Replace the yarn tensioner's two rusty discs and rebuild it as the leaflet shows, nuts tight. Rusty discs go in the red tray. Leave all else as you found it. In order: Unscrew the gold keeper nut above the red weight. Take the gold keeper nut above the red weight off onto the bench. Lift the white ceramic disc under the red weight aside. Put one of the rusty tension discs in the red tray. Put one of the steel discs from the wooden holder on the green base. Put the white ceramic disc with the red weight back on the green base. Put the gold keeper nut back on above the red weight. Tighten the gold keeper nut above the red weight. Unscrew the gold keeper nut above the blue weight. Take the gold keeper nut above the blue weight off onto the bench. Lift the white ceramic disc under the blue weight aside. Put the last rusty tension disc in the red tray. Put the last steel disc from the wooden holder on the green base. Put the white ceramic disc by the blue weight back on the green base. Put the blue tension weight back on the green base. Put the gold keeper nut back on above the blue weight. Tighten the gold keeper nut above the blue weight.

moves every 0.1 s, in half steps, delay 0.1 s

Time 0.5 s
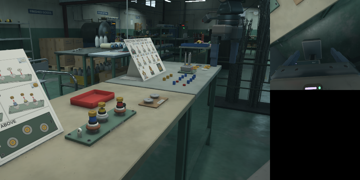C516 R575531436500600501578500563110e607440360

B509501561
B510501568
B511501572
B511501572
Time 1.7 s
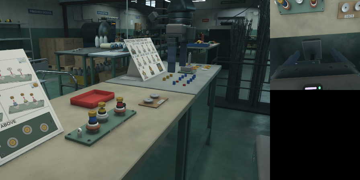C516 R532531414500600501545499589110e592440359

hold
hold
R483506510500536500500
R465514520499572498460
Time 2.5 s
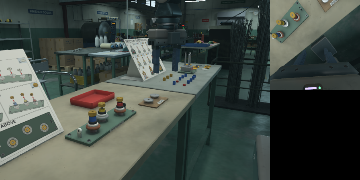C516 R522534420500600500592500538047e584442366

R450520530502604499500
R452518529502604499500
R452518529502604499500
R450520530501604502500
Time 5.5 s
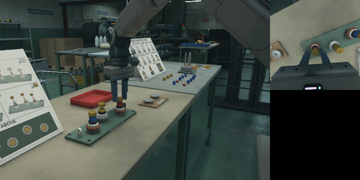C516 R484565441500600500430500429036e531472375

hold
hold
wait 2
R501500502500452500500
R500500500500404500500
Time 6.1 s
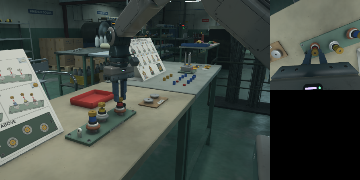C516 R484565441500600500430500429023e531472375

R500500500501384502500
R500500500501384502500
R500500500498386501500
R502500499498386501500
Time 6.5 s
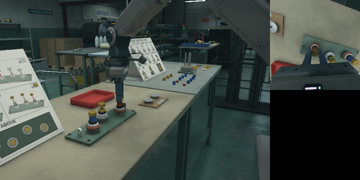C516 R484565441500600500489500401023e535470380

R502500499498384501500
R502500499498384501500
R502500499498384501500
R502500499498384501500
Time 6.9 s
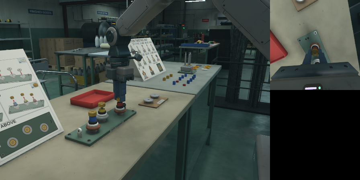C516 R484565441500600501567500426023e540468385

R502500499498384501500
R502500499498386501500
R502500499500386500500
R502500499500384500500
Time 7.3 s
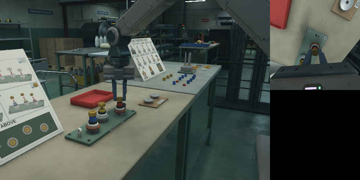C516 R484565441500600500599500513023e544467390

R502500499498384501500
R502500499498384501500
R502500499498384501500
R502500499498384501500
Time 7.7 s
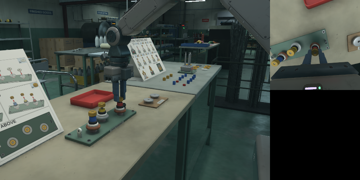C516 R484565441500600500564500577023e548467396

R502500499498386501500
R502500499498386501500
R502500499498384501500
R502500499498384501500
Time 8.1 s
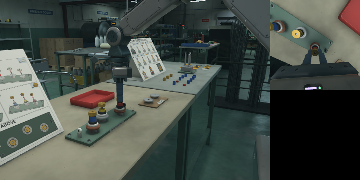C516 R484565441500600500474500597023e552468401

R502498499498384501500
R502498499500384500500e522514534
R502498499500386500500
R502498499498386501500
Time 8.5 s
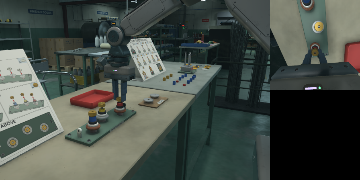C516 R484565441500600501410500543023e557470407

R502498499498384501500
R501498497500384500500
R501498497500384500500
R501498497498390501500
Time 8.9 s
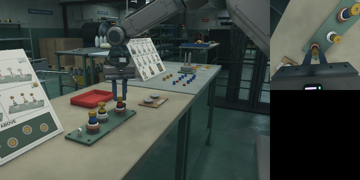C516 R484565441500600501408500461023e561473413

R502498499498422501500
R502498499498456501510
R501498497498480501508
hold
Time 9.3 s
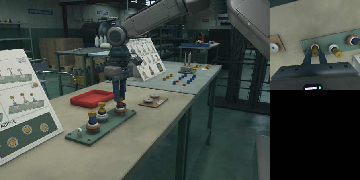C516 R484565441500600501443500418023e563475418

hold
hold
R500500500
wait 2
R500500500500548500500
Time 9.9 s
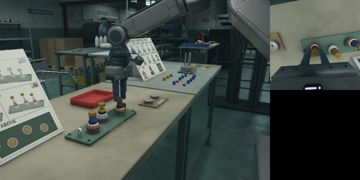C516 R485565441500600500448500415031e564476418

R500500500502596499500
R500500500501614497500
R500500500499614498500
R499500503500616500500
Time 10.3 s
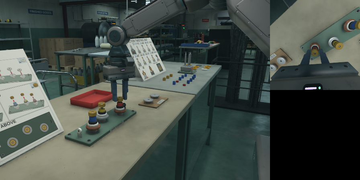C516 R485565441500600500411500454031e561473414

R500500500502616499500
R502498499501616497500
R500500500499616498500
R500500500500614500500
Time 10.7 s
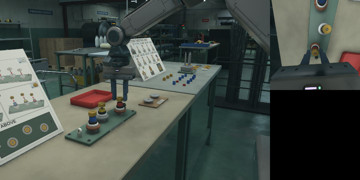C516 R485565441500600500407500537031e557470407

R500500500502614499500
R500500500501616497500
R500500500499616498500
R500500500500614500500e486496480
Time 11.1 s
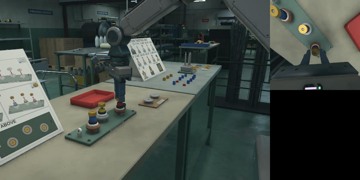C516 R485565441500600500467500595031e553468401

R500498500502614499500
R500500500499616498500
R500500500499616498500
R503500501500616500500
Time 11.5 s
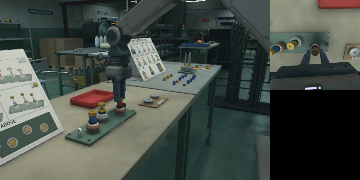C516 R484565441500600500550500587031e549467396

R500500500502614499500
R500500500501614497500
R500500500499616498500
R500500500500616500500
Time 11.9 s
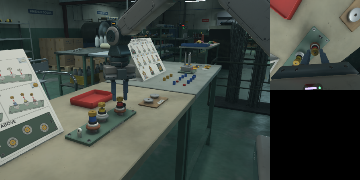C516 R484565441500600500598500520031e545467391

R500500500502614499500
R500500500502614499500
R500500500500616500500
R501500502500616500500
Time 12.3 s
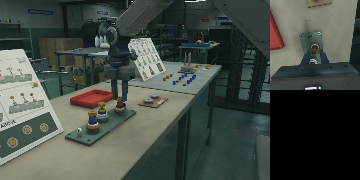C516 R484565441500600500579500439031e540468385

R501500502500614500500
R500500500502614499500
R502500499501616497500
R500500500499616498500
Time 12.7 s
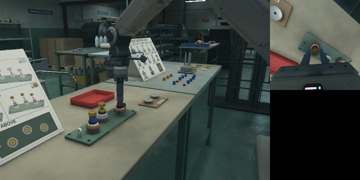C516 R485565441500600500507500400031e536470380

R498500501500610500500
R500500500500578500500
R502500499500544500468
R500500500500518500500
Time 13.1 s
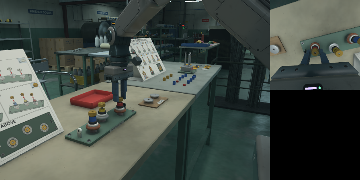C516 R484565441500600500437500423031e531472375

R501500502
R501500502502500499500
hold
hold
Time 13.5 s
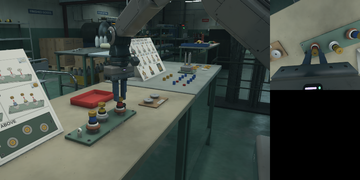C516 R484565441500600500431500428023e531472375

R501500502500452500500
R500500500500404500500
R500500500500386500500
R500500500500386500500
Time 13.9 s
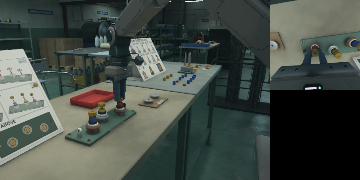C516 R485565441500600500459500409023e533471377

R500500500500386500500e528486531
R500500500498384501500
R500500500498384501500
R500500500499384503500
